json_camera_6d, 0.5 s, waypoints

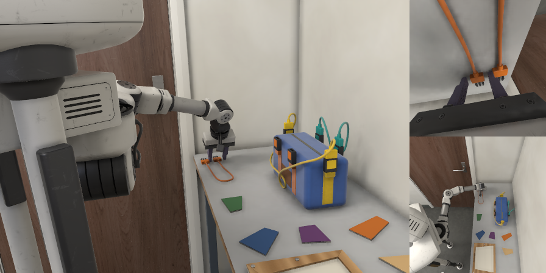R 48 79 1325, -4 73 68, -97 12 -19, 46. Base. Camera 467, -6 -96 -28
{"arm": {"position": [0.048, 0.079, 1.325], "rotation": [0.222, 0.672, -0.706, -0.974, 0.124, -0.188], "gripper": 0.046}, "base": [0.000, 0.000, 0.000]}

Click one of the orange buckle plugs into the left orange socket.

{"arm": {"position": [0.049, 0.070, 1.319], "rotation": [0.222, 0.672, -0.707, -0.974, 0.124, -0.188], "gripper": 0.000}, "base": [0.000, 0.000, 0.000]}
